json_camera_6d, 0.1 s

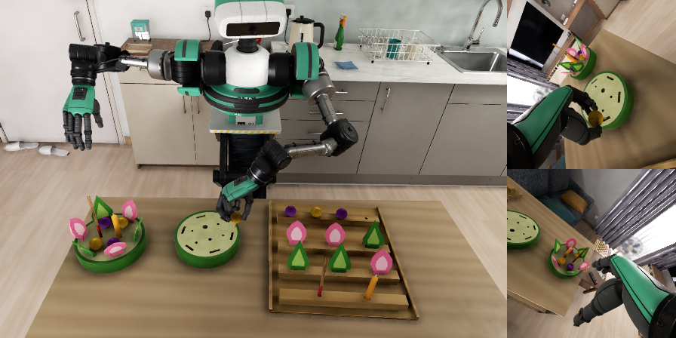R -457 -99 1003, -3 80 60, 2 60 -80, 96, tips 15 -12 123, 21 106 124, 4 106 125, -13 107 122, -28 104 102. L -51 132 989, -3 91 42, 100 2 3, 28, tips 16 -23 124, 24 -66 126, 7 -66 125, -10 -42 59, -21 -40 54. Base. Camera 1630, 3 -80 -60
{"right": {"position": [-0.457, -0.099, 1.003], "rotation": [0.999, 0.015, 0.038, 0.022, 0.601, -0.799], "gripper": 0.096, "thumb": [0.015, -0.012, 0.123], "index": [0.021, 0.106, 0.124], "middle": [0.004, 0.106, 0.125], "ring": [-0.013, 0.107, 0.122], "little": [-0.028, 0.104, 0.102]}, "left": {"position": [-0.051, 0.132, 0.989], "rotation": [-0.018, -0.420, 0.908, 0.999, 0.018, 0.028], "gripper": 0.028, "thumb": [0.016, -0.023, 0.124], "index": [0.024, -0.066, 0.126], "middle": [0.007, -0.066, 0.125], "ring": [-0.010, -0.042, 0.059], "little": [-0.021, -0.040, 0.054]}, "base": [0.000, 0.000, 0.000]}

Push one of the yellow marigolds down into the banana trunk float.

{"right": {"position": [-0.456, -0.099, 1.003], "rotation": [0.999, 0.014, 0.038, 0.022, 0.601, -0.799], "gripper": 0.096, "thumb": [0.015, -0.012, 0.123], "index": [0.021, 0.106, 0.124], "middle": [0.004, 0.106, 0.125], "ring": [-0.013, 0.107, 0.122], "little": [-0.028, 0.104, 0.102]}, "left": {"position": [-0.082, 0.143, 0.990], "rotation": [-0.036, -0.414, 0.910, 0.999, 0.011, 0.044], "gripper": 0.014, "thumb": [0.016, -0.029, 0.123], "index": [0.023, -0.062, 0.125], "middle": [0.006, -0.064, 0.125], "ring": [-0.010, -0.042, 0.060], "little": [-0.021, -0.040, 0.054]}, "base": [0.000, 0.000, 0.000]}
